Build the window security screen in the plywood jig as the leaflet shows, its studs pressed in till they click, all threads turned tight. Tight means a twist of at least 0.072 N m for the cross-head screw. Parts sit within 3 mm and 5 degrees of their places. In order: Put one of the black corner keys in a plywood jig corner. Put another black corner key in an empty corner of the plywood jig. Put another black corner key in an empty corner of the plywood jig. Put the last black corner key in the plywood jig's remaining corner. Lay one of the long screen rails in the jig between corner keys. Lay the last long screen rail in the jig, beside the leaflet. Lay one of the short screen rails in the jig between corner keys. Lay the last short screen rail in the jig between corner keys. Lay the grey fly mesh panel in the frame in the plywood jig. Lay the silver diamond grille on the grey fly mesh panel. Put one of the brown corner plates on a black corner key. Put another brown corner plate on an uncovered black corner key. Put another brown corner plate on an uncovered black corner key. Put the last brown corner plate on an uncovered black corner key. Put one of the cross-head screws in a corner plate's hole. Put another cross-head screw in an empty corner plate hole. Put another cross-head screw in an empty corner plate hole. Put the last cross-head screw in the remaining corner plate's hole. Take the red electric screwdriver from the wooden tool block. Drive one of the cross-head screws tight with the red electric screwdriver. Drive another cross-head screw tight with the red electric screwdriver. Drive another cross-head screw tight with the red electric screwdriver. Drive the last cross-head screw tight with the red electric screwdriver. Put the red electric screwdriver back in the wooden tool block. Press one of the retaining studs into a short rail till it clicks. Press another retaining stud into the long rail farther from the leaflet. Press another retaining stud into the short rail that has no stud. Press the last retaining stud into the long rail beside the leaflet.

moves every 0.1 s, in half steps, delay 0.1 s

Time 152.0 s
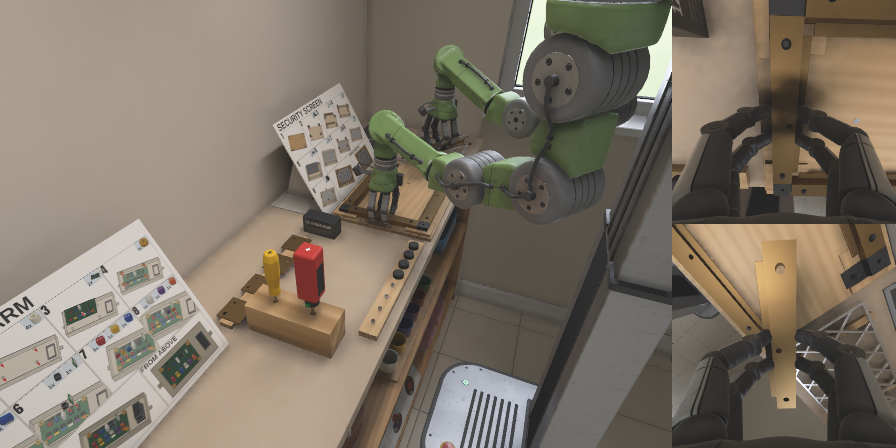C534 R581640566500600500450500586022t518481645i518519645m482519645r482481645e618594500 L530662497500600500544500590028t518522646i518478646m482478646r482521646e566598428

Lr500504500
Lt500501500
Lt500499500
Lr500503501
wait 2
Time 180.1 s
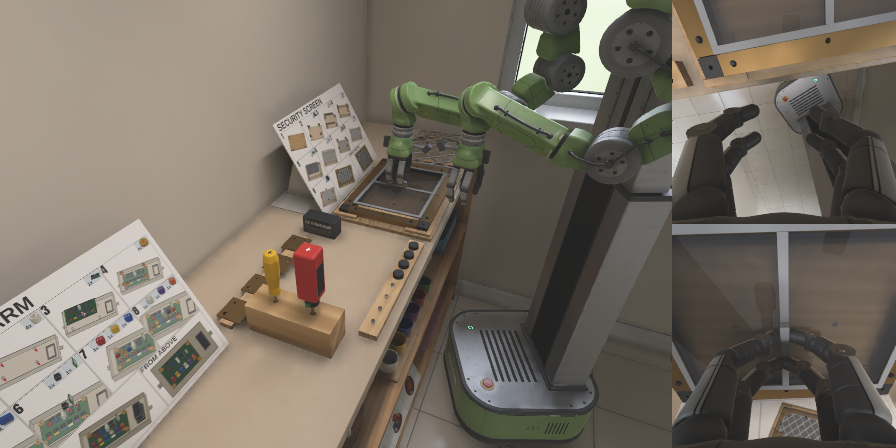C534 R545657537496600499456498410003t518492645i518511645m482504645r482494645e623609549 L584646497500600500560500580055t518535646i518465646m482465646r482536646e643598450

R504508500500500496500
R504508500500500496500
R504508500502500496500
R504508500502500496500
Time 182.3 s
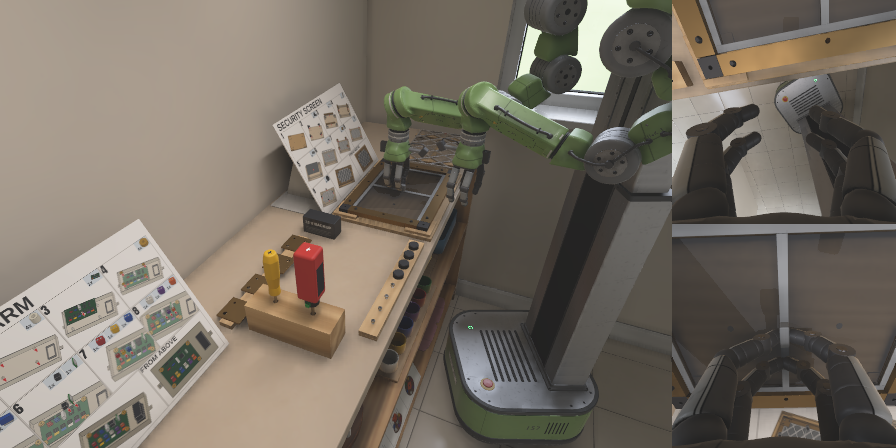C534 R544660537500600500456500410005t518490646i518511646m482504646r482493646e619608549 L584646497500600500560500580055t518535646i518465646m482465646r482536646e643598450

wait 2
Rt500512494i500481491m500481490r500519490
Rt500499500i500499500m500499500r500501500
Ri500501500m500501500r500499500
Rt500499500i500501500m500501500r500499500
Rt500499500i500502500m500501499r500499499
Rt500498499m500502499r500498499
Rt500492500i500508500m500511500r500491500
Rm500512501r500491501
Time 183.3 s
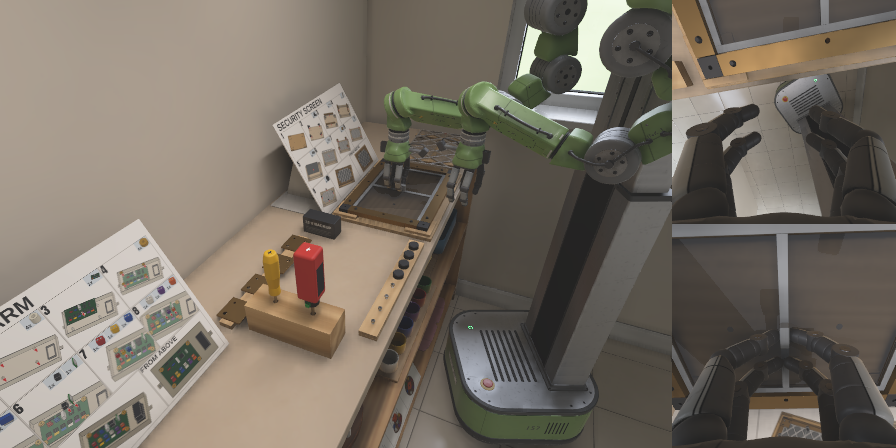C534 R544660537500600500456500410013t518486645i518515646m482509646r482489645e619608549 L584646497500600500560500580055t518535646i518465646m482465646r482536646e643598450

Rt500495501i500505501r500492501
Ri500501501
Ri500499500
Rm500501500
Ri500499500
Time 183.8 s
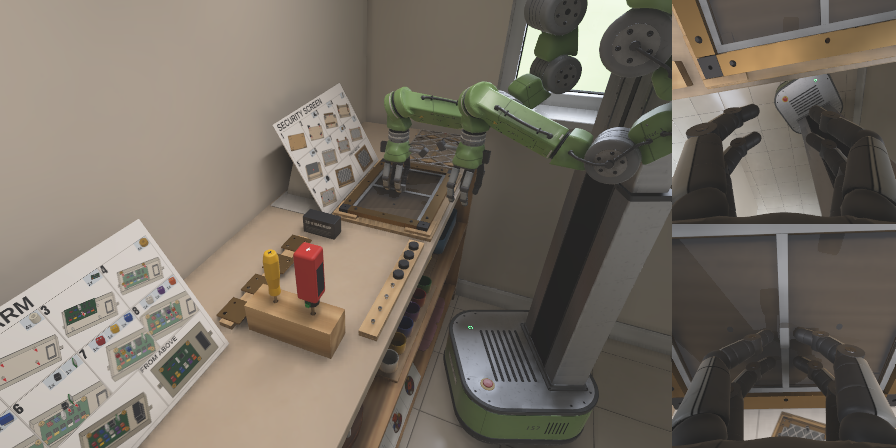C534 R544660537500600500456500410022t518481646i518519647m482519647r482481646e619608549 L584646497500600500560500580055t518535646i518465646m482465646r482536646e643598450

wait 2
R502486501
R502470501t500497500i500503500m500503500r500497500
R503460508500504500500t500491500i500508500m500509500r500491500
R505456518500508500500t500486500i500514500m500514500r500486500
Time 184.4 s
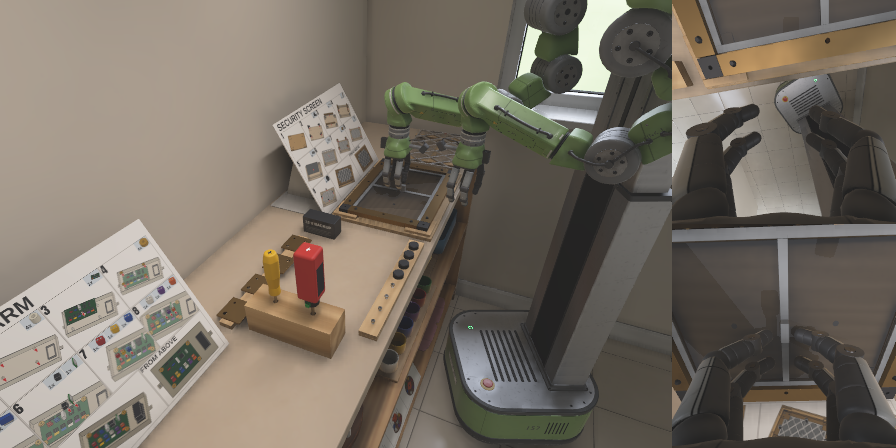C534 R544655538500600500455500411028t518478646i518522647m482522647r482479647e619606549 L584646497500600500560500580055t518535646i518465646m482465646r482536646e643598450

R510462542500520500500t500484500i500517500m500517500r500483500
R513472563501530498500t500487500i500514500m500514500r500486500
R517482575501536498500
R517488580500538500500
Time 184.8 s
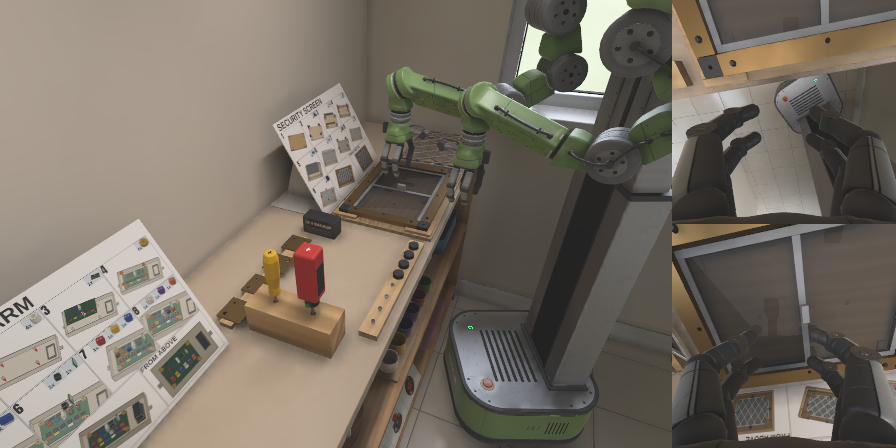C534 R546649550500600500438500421061t518461647i518538647m482538647r482462647e621603552 L584646497500600500560500580055t518535646i518465646m482465646r482536646e643598450

R515492579500538500500
R515494579501538498500
R516494577503538499500
R518496578502538501500
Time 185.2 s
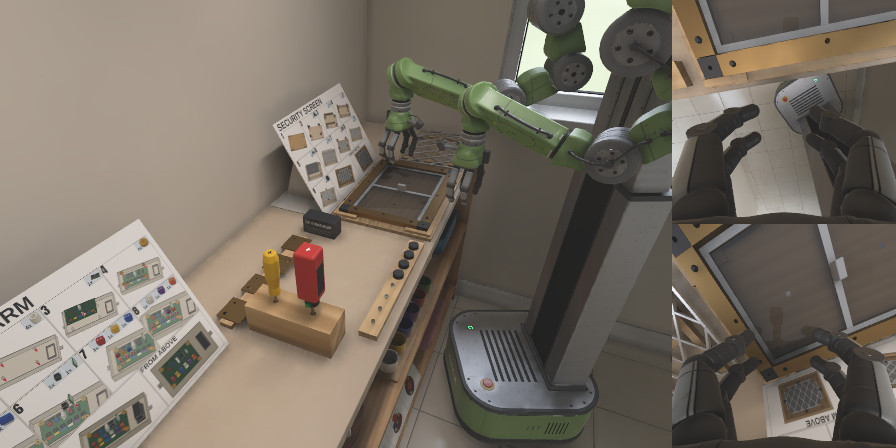C534 R549647567500600499418500443063t518460647i518540647m482540647r482461647e623601556 L584646497500600500560500580055t518535646i518465646m482465646r482536646e643598450

R518496578502538501500
R519498579501538498500
R519498579500538500500
R518498578502538501500
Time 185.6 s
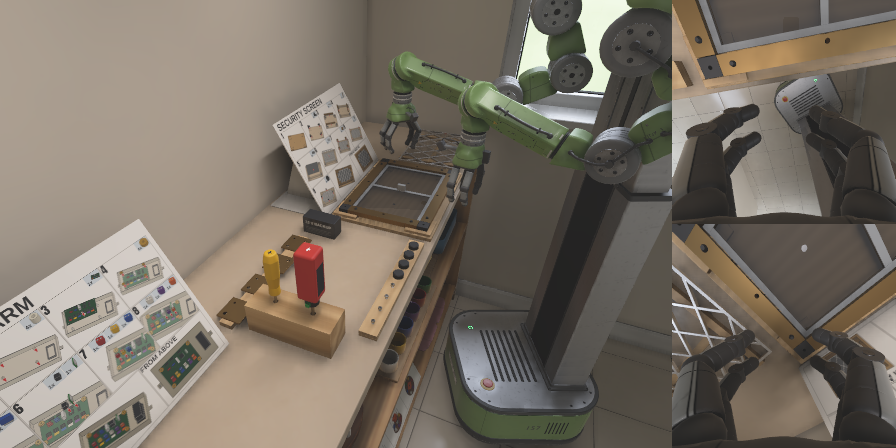C534 R553647585500600499405500468063t518460647i518540647m482540647r482461647e623600559 L584646497500600500560500580055t518535646i518465646m482465646r482536646e643598450

R518498578503538499500
R518498578503538499500
R516498577502538501500
R517502575502538501500
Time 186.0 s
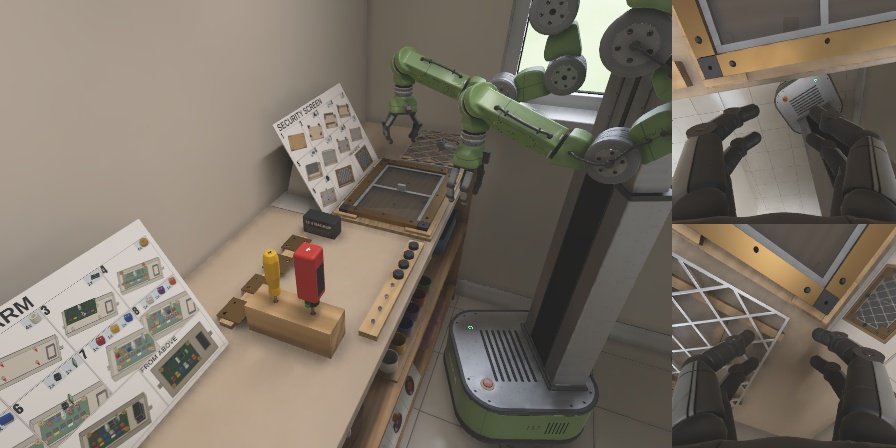C534 R556647602500600499400500497063t518460647i518540647m482540647r482461647e621599565 L584646497500600500560500580055t518535646i518465646m482465646r482536646e643598450

R516502571502534501500
R514500561502530501500
R511498544502524501500
R508498530502516501500
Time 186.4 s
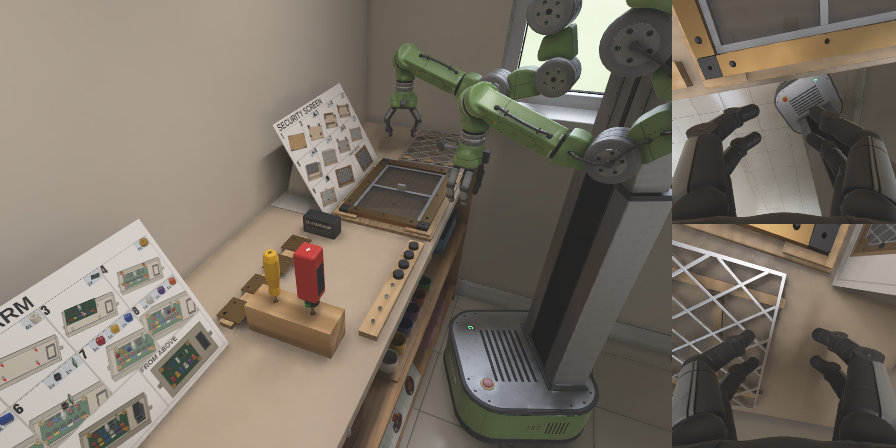C534 R558648615500600499402500520063t518460647i518540647m482540647r482461647e619597570 L584646497500600500560500580055t518535646i518465646m482465646r482536646e643598450

R507498514
hold
hold
hold
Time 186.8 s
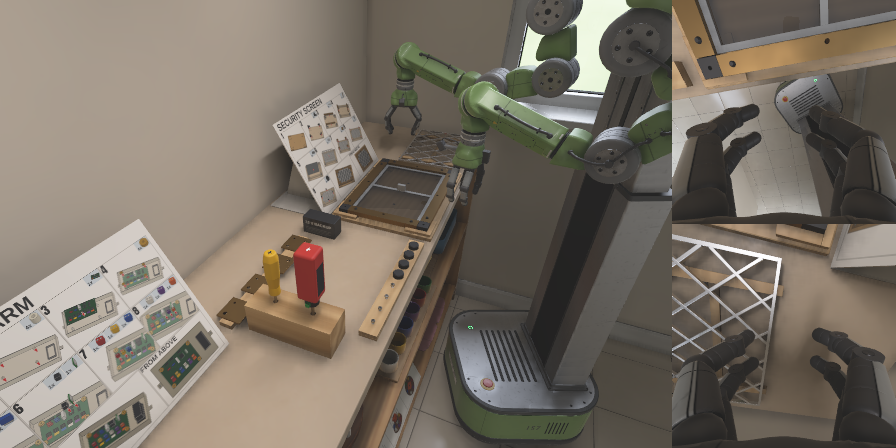C534 R559648617500600499403500523063t518460647i518540647m482540647r482461647e619597571 L584646497500600500560500580055t518535646i518465646m482465646r482536646e643598450

hold
hold
R501498498
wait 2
R502498496 B500501499
B496507489
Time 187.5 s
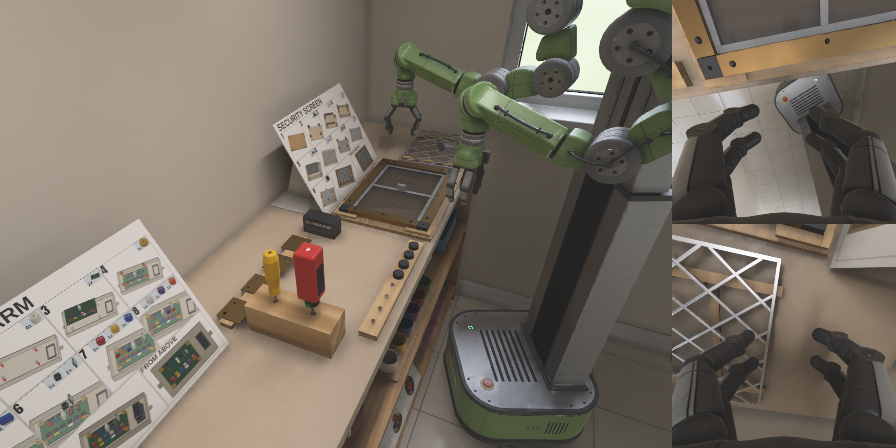C534 R559648617500600500403500522063t518460647i518540647m482540647r482461647e619597571 L584646497500600500560500580055t518535646i518465646m482465646r482536646e643598450

B490518472
B485530455
B482536446
B482535447
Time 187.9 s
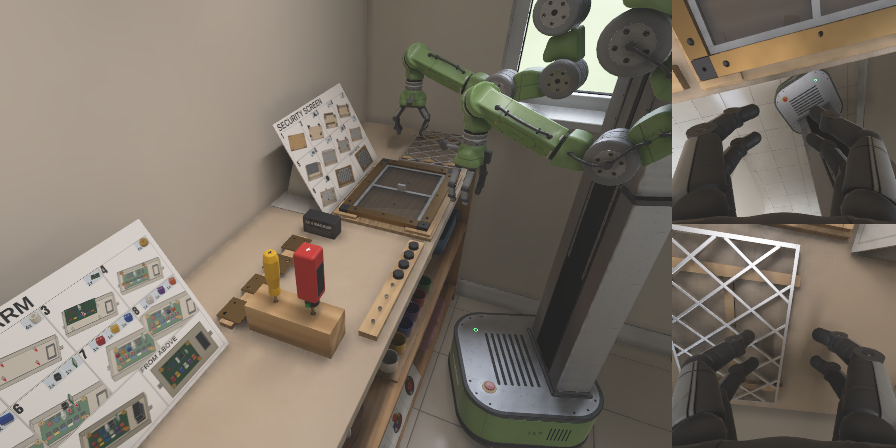C534 R574648618500600499405500532063t518460647i518540647m482540647r482461647e633597563 L588646496500600499568500574055t518535646i518465646m482465646r482536646e643598440

B485528458
B492517475
hold
hold
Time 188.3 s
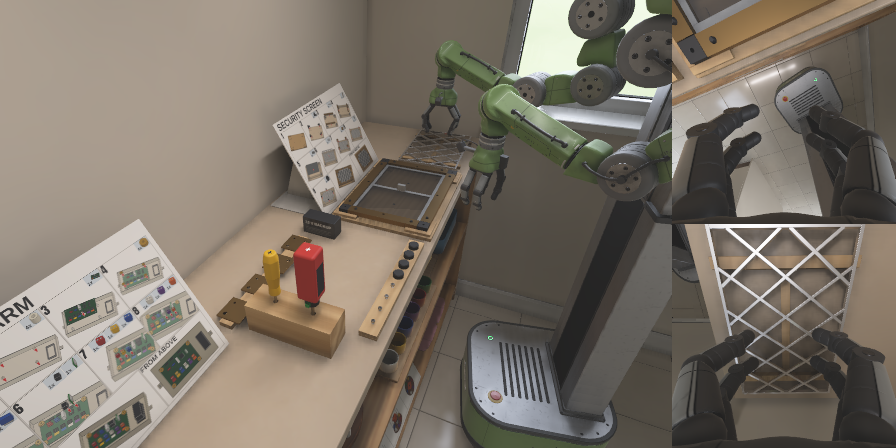C534 R593646613499600500409499542063t518460647i518540647m482540647r482460647e641597557 L594646490500600501575500566055t518535646i518465646m482465646r482536646e641598434

hold
hold
hold
hold
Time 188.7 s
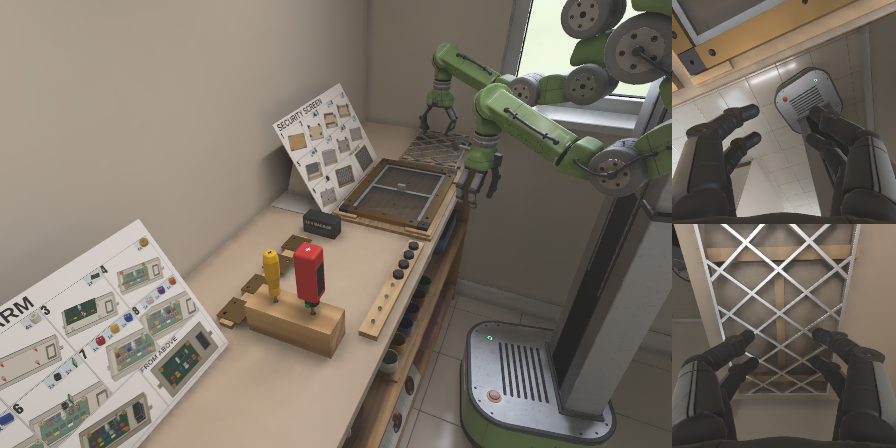C534 R591648616500600499409500541063t518460647i518540647m482540647r482460647e641597558 L592647494500600499575500566055t518535646i518465646m482465646r482536646e641598435

hold
hold
hold
hold
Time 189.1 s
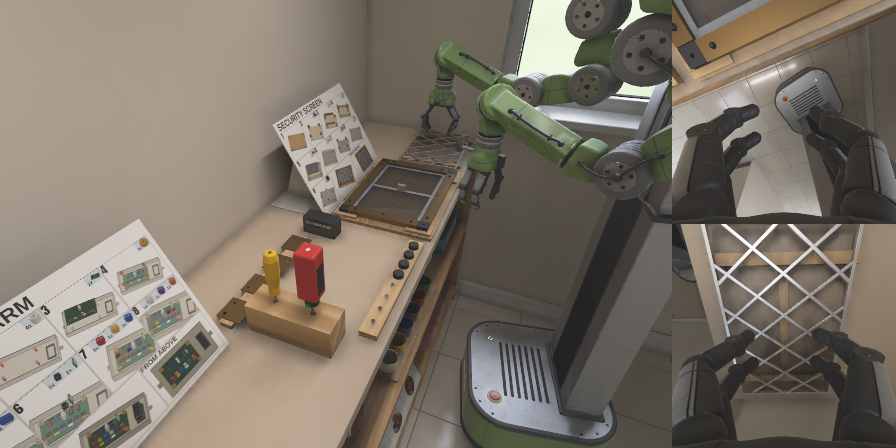C534 R592647615500600500409500541063t518460647i518540647m482540647r482460647e641597558 L592646492500600500575500566055t518535646i518465646m482465646r482536646e641598434

R505514504
R506526505500502500500
R506528501
R503522499
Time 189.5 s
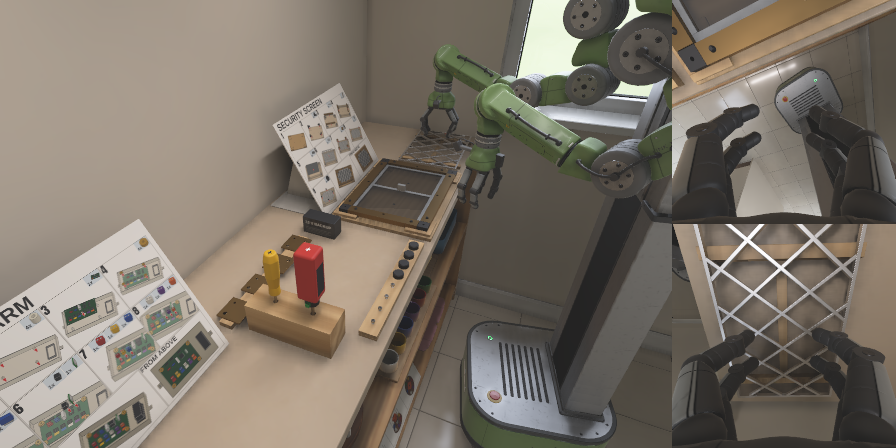C534 R592651616500600499409500542063t518460647i518540647m482540647r482460647e641599558 L592646493500600500575500566055t518535646i518465646m482465646r482536646e641598434

R501512498
hold
hold
hold
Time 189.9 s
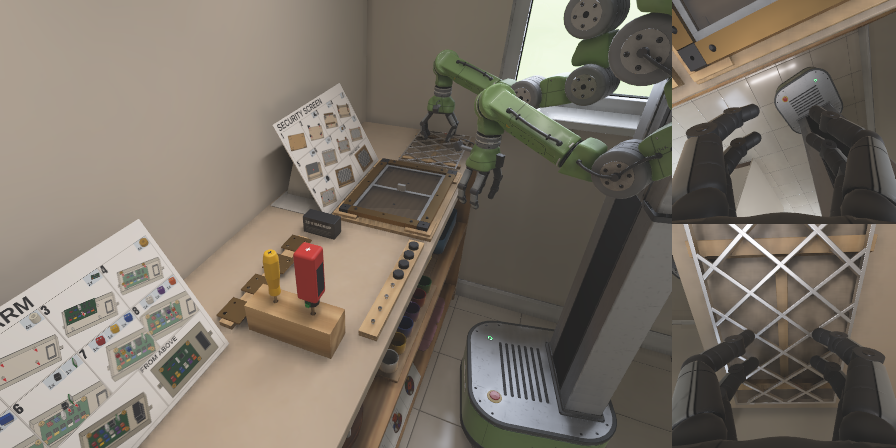C534 R592654616500600499409500542063t518460647i518540647m482540647r482460647e641600558 L592646493500600500575500566055t518535646i518465646m482465646r482536646e641598435

hold
hold
hold
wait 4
R503516497
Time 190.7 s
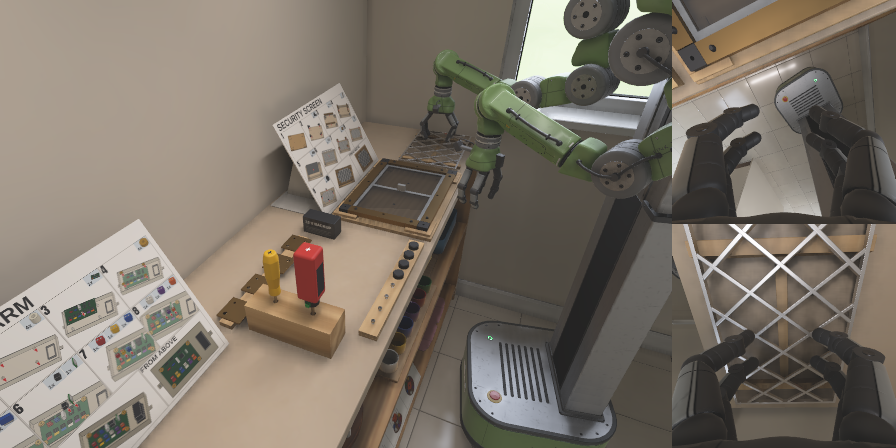C534 R592654616500600499409500542063t518460647i518540647m482540647r482460647e641600558 L592646493500600500575500566055t518535646i518465646m482465646r482536646e641598435

R504534495
R502536495
R502526496502500501500
R501520498
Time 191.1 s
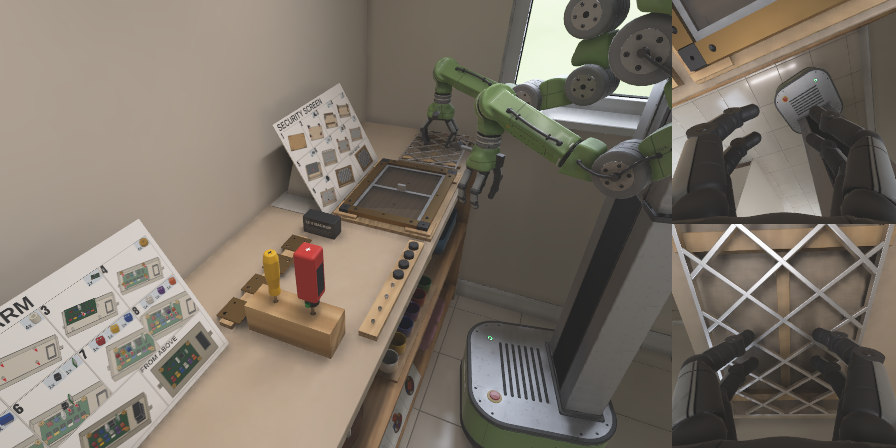C534 R592661616500600500409500542063t518460647i518540647m482540647r482460647e642603557 L592646493500600500575500566055t518535646i518465646m482465646r482536646e641598435

R503514499
R503510499
R502506496
hold
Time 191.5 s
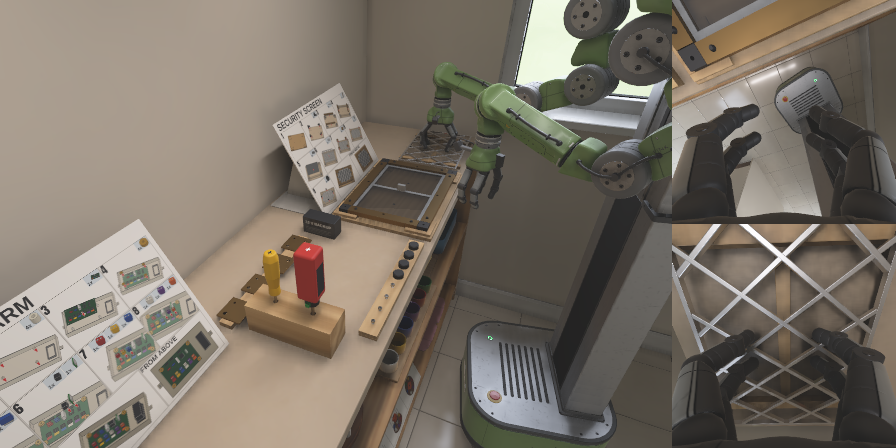C534 R592664616500600500409500542063t518460647i518540647m482540647r482460647e642604557 L592646493500600500575500566055t518535646i518465646m482465646r482536646e641598435

R501500498
hold
Rt500506500i500494500m500494500r500506500
Rt500511500i500489500m500489500r500511500
Rt500512500i500488500m500488500r500512500
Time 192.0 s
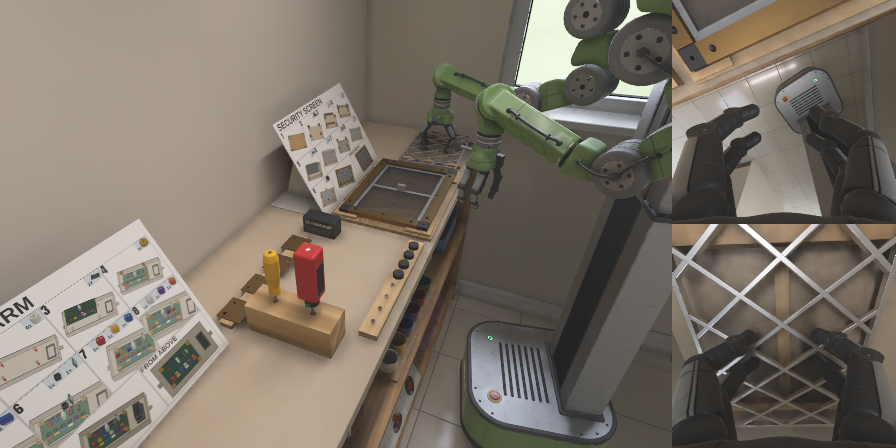C534 R592664616500600500409500542054t518465647i518535647m482535647r482465647e642604557 L592646493500600500575500566055t518535646i518465646m482465646r482536646e641598435

Rt500512500i500488500m500488500r500512500
Rt500504499i500493499m500494499r500506499
Rt500514495i500479493m500479493r500520493
Rt500523491i500465485m500465485r500534486
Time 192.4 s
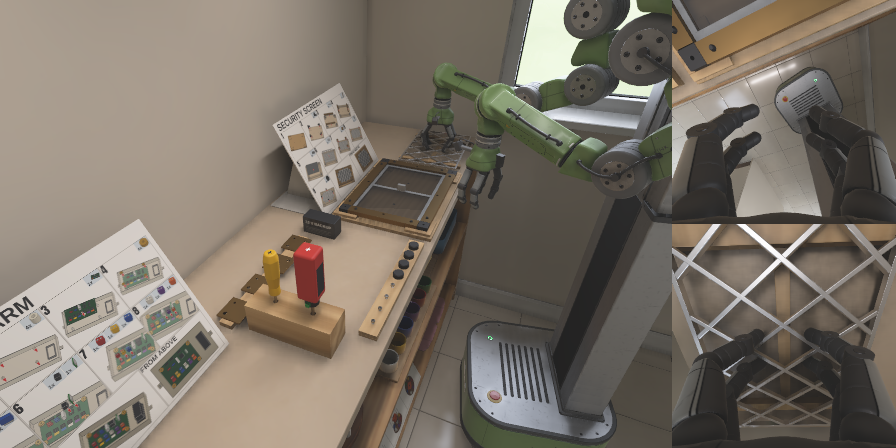C534 R592664616500600500409500542043t519471647i518530647m482529647r482471647e642604557 L592646493500600500575500566055t518535646i518465646m482465646r482536646e641598435

R503498499t500526490i500462483m500462483r500537484
Rm500464484r500536484
Ri500465485m500466485
hold
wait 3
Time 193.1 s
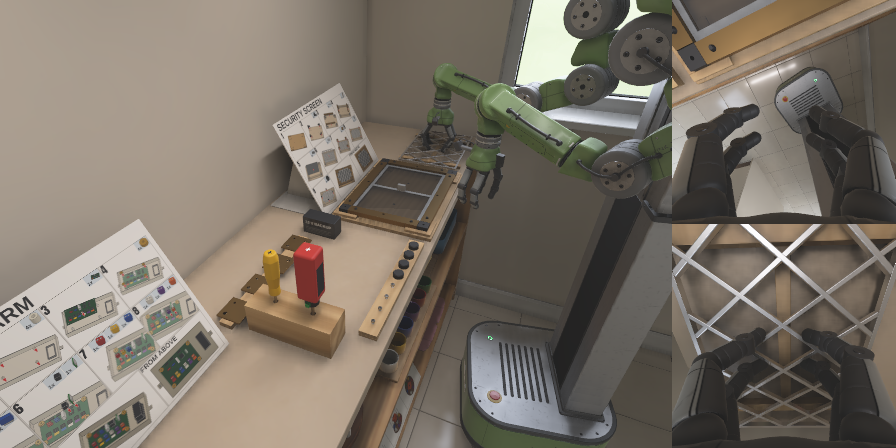C534 R592664616500600500409500542038t521473646i518527646m482526646r482473646e642604557 L592646493500600500575500566055t518535646i518465646m482465646r482536646e641598434

R502494496
hold
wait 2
R501484498
R501470498
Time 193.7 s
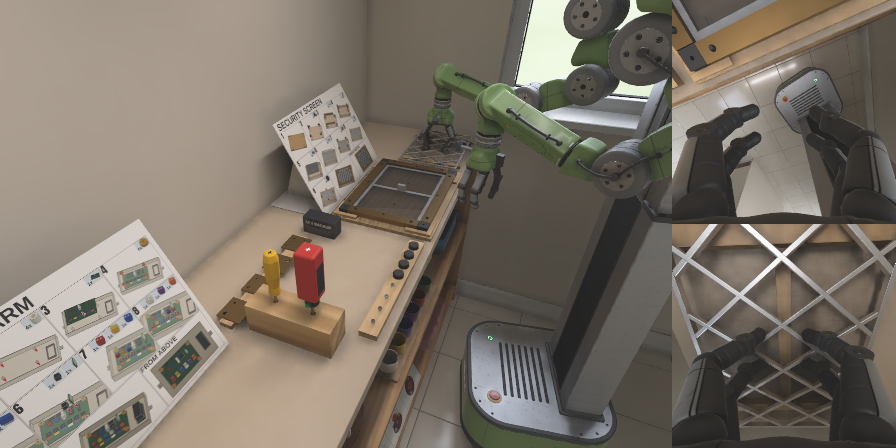C534 R592664616500600500409500542038t521473646i518527646m482526646r482473646e642604557 L592646493500600500575500566055t518535646i518465646m482465646r482536646e641598435

R501458498t497523491i501465485m501467486r501535485
R502450496500498500500i501465485m501467486r501535485
R500434485501492498500i502465485m502467486r501535485
R499422473501486498500i502465485m502467486r502535485
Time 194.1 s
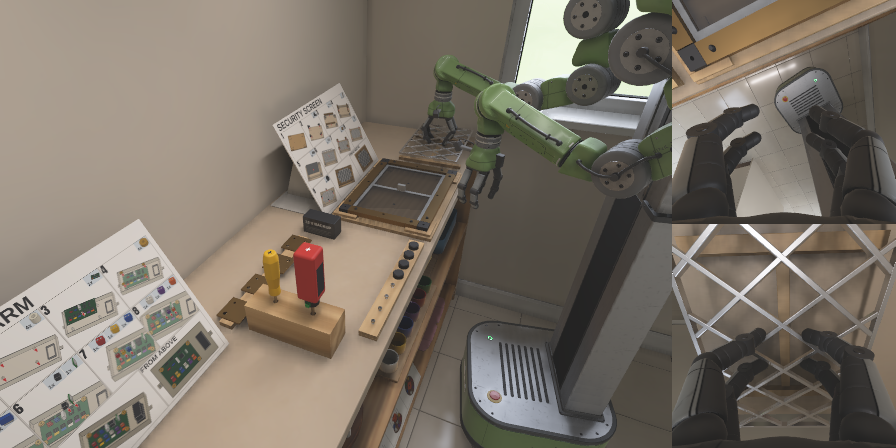C534 R592655615500600500409500541038t520473646i518527646m482526646r482473646e642600556 L592646493500600500575500566055t518535646i518465646m482465646r482536646e641598435

R497426457500476500500i502465485m502466486r502535485
R496440446498470499500i502465485m502466486r502535485
R494456445498470499500i502465485m502466486r502535485
R495470454498472499500t498524491i502465485m502467486r502535485
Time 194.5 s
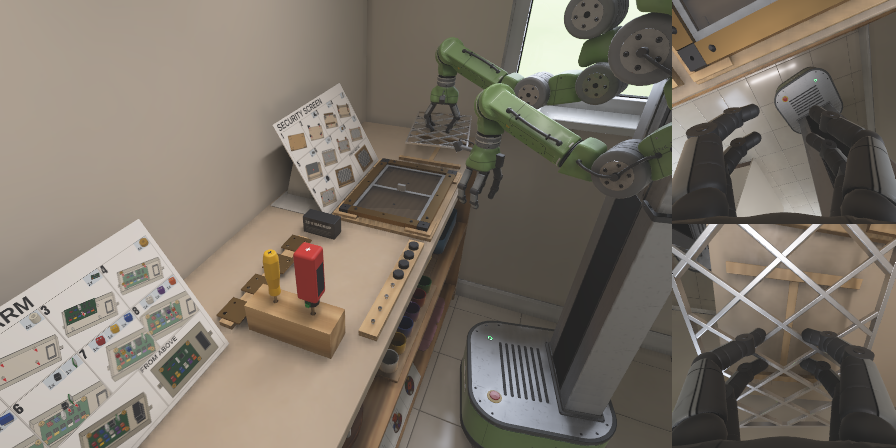C534 R591641606500600501403500524038t520473646i518527646m482526646r482473646e644595551 L592646493500600500575500566055t518535646i518465646m482465646r482536646e641598435

R498480466498478499500i502465485m502467486r502535485
R497486477498486499500i502465485m502467486r502535485
R501492487i502465485m502466486r502535485
Ri502465485m502466486r502535485
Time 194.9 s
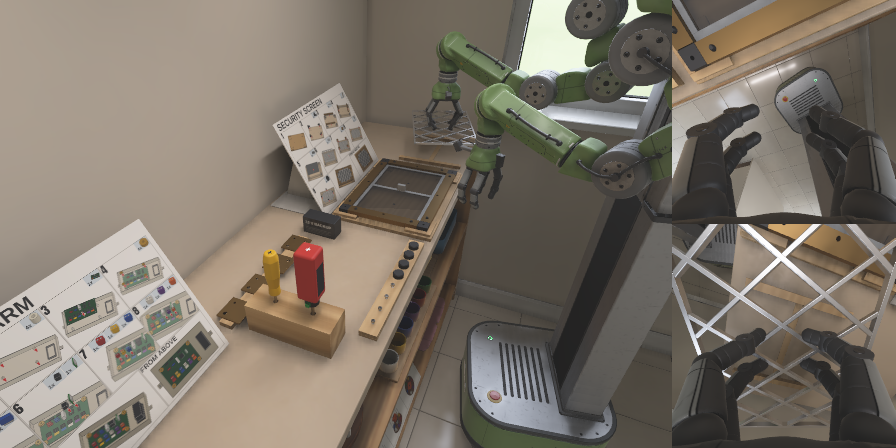C534 R590637600500600500401500510038t520473646i518527646m482526646r482473646e645594549 L592646493500600500575500566055t518535646i518465646m482465646r482536646e641598435

Ri502465485m502467486r502535485
Ri502465485m502467486r502535485
Ri503465485m503467486r503535485
Ri503465485m503467486r503535485
R502498496i503465485m503467486r503535485
Ri503465485m503467486r503535485
Ri503465485m503467486r503535485
Ri503465485m503467486r503535485
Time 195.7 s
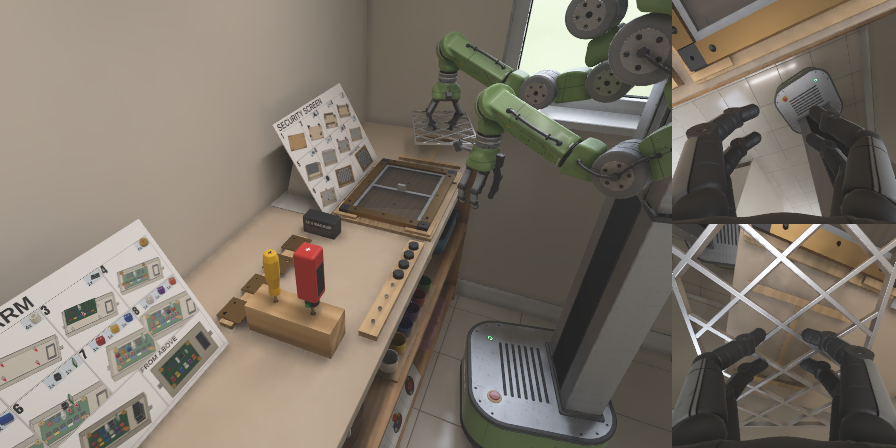C534 R590637599500600500401500510038t520473646i518527646m482526646r482473646e645594549 L592646493500600500575500566055t518535646i518465646m482465646r482536646e641598435

Rt497524491i503465485m503467486r503535485
Ri503465485m503467486r503535485
Ri503465485m503467486r503535485 B500502500
Ri503465485m503466486r503535485 B503508500
Ri503465485m503466486r503535485 B506516500
R499496493i503465485m503466486r503535485 B510525500
Ri503465485m504466486r503535485 B513533500
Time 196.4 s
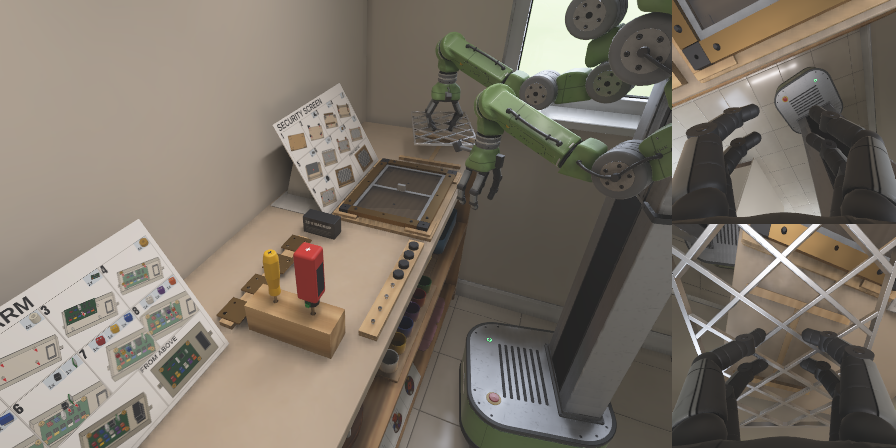C534 R589638596500600499401500510038t520473646i518527646m482526646r482473646e642594543 L590646490500600499575501566055t518535646i518465646m482465646r482536646e637598429

Ri504465485m504466486r504535485 B515541501
Ri504465485m504466486r504535485 B517548501
Ri504465485m504466486r504535485 B520553500
Ri504465485m504466486r504535485 B522557500
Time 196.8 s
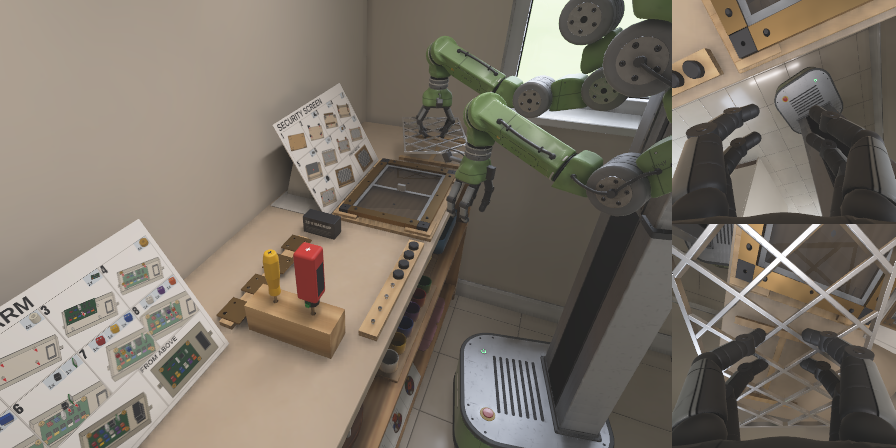C534 R576637579500600500401500510038t520473646i518527646m482526646r482473646e630594526 L578646472500600500575500566055t518535646i518465646m482465646r482536646e625598411

Ri504465485m504466486r504535485 B523561501
Ri504465485m504466486r504535485 B524564501
Ri504465485m504466486r504535485 B525565500
Ri504465485m504466486r504535485 B525565500
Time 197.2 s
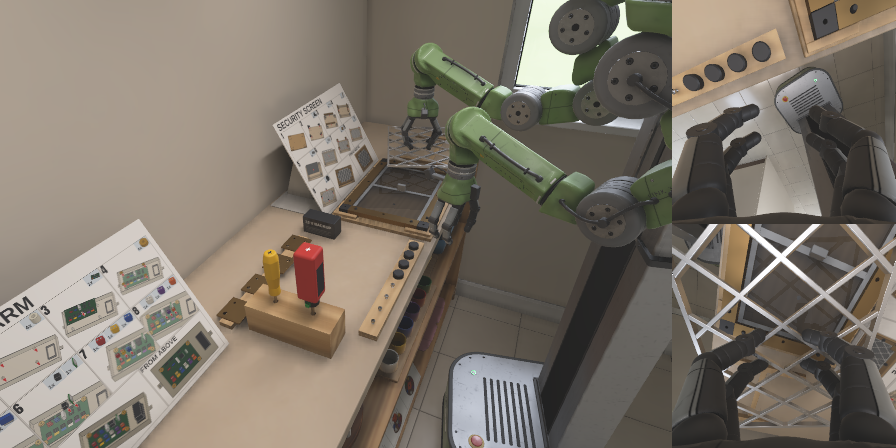C534 R560637555500600500401500510038t520473646i518527646m482526646r482473646e613594502 L562646449500600500575500566055t518535646i518465646m482465646r482536646e609598387

Ri504465485m504466486r504535485 B525565501
Ri504465485m504466486r504535485 B523562501
Ri504465485m504466486r504535485 B522559500
Ri504465485m504466486r504535485 B520554500
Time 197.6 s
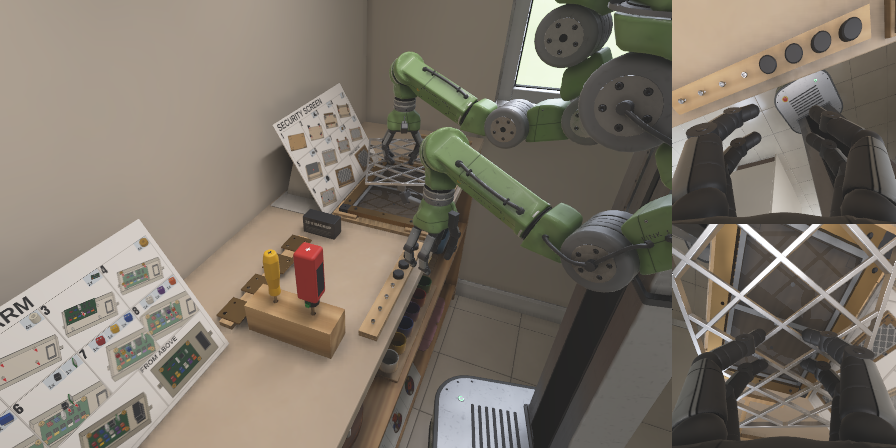C534 R543637530501600500401501510038t520473646i518527646m482526646r482473646e597594478 L545647424500600500575500567055t518535646i518465646m482465646r482536646e592598363

Ri504465485m504466486r504535485 B519549501
Ri504465485m504466486r504535485 B516542501
Ri504465485m505466486r504535485 B514535500
Ri505465485m505466486r505535485 B510528500
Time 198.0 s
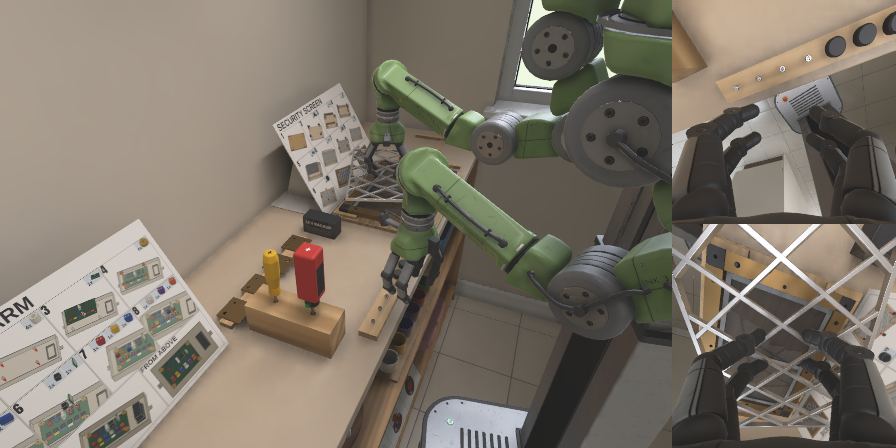C534 R530637512501600500400501510038t520473646i518527646m482526646r482473646e585594461 L533647405500600500575500567055t518535646i518465646m482465646r482536646e581598347

Ri505465485m505466486r505535485 B507519500
Ri505465485m505466486r505535485 B504511500
Ri505465485m505466486r505535485
Ri505465485m505466486r505535485
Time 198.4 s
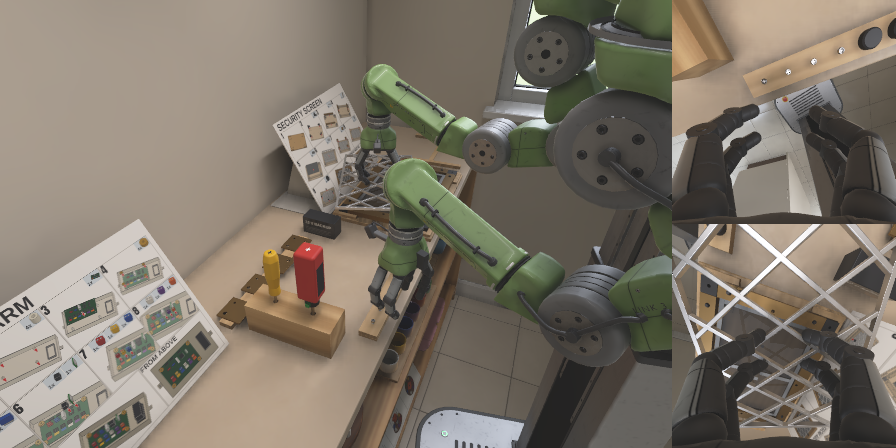C534 R526637505500600500400500510038t520473646i518527646m482526646r482473646e582594456 L529646399500600500575500567055t518535646i518465646m482465646r482536646e578598341

Ri505465485m505466486r505535485
Ri505465485m505466486r505535485
Ri505465485m505466486r505535485
Ri505465485m505466486r505535485
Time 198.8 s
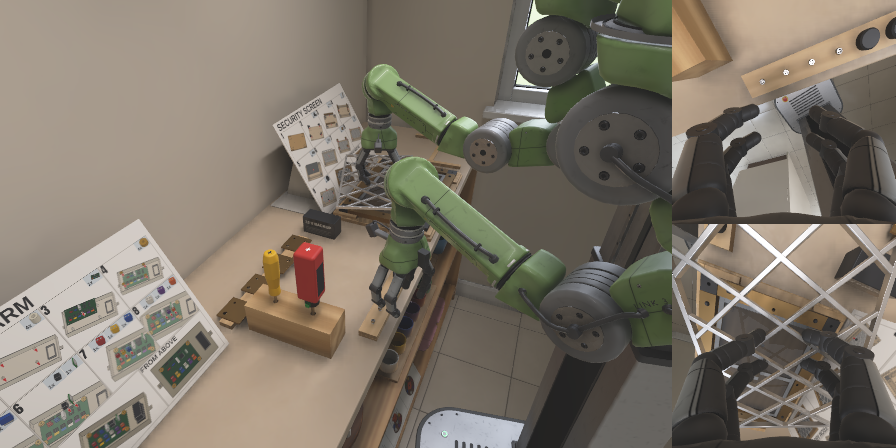C534 R527638507500600500400500510038t520473646i518527646m482526646r482473646e582594456 L529646400500600500575500567055t518535646i518465646m482465646r482536646e578598342

Ri505465484m505466485r505535484
Ri505465484m505466485r505535484
Ri505465485m505467486r505535485
Ri505465485m505467486r505535485
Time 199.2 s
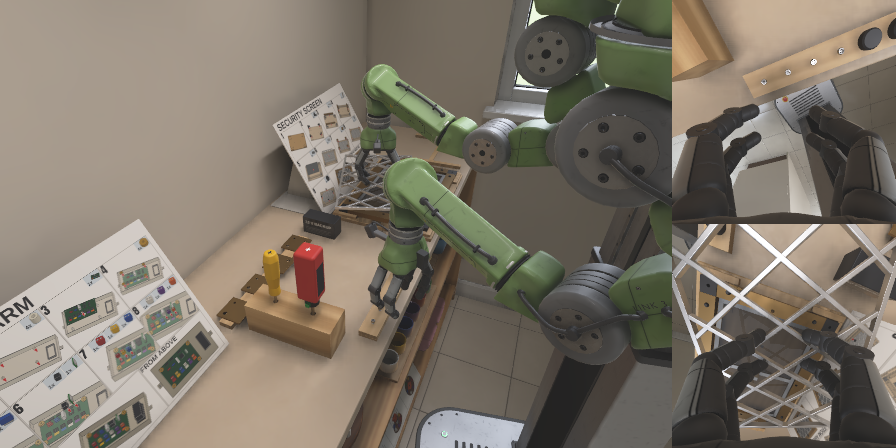C534 R526637506500600500400500510038t520473646i518527646m482526646r482473646e582594456 L529646399500600500575500567055t518535646i518465646m482465646r482536646e578598342

R506498505500502500500i505465485m505466486r505535485
R518500519500508500500i505465485m506466486r505535485
R531502534500514500500i506465485m506466486r506535485
R543502550500518500500i506465485m506466486r506535485
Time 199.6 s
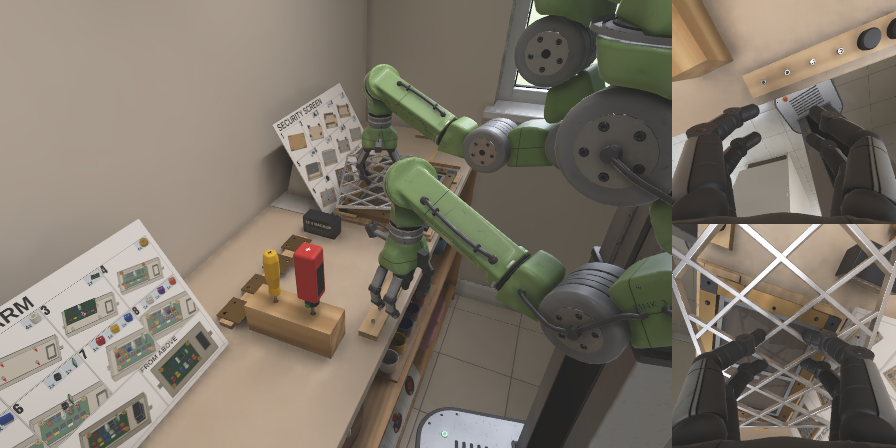C534 R529638509500600500401501514038t520473646i518527646m482526646r482473646e582594457 L529646400500600500575500567055t518535646i518465646m482465646r482536646e578598342

R552506561502520501500i506465485m506466486r506535485
R556510567502524501500i506465485m506466486r506535485
R557518567500524500500i506465485m506466486r506535485
R554526566502524501500i506465484m506467485r506535484
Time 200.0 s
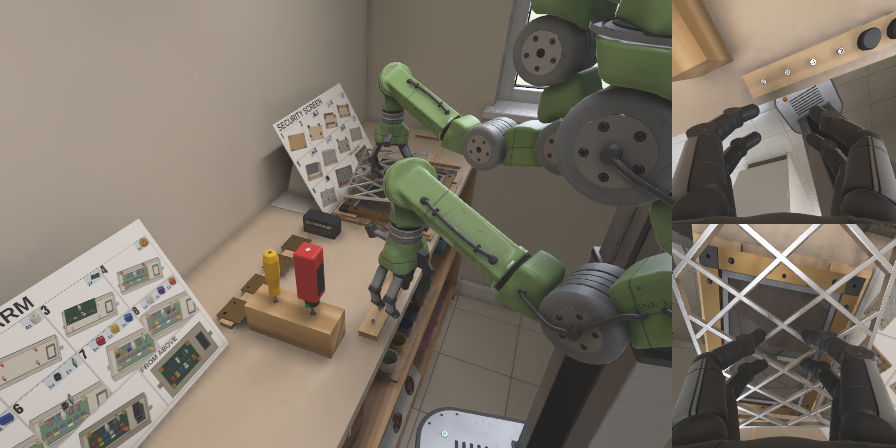C534 R539640523500600499405500530038t520473646i518527646m482526646r482473646e583595463 L529646400500600500575500567055t518535646i518465646m482465646r482536646e578598342

R547536556503520499500i506465484m506467485r506535484
R535542540503514499500i506465485m506466486r506535485
R521542522503508499500i506465485m506466486r506535485
R510534507503504499500i506465485m506467486r506535485
